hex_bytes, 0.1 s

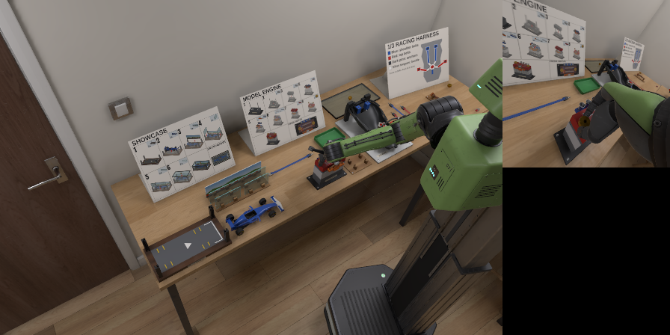R 301 1301 1115, -18 98 7, 40 0 92, 10, tips 16 29 124, 15 65 125, 6 45 65, -10 42 58. Base. Camera 1447, 0 77 64, 100 0 0

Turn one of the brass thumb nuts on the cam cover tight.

80480A8028517F85CBDEC7FF7F08007FD8117FF800800800800800800800800800
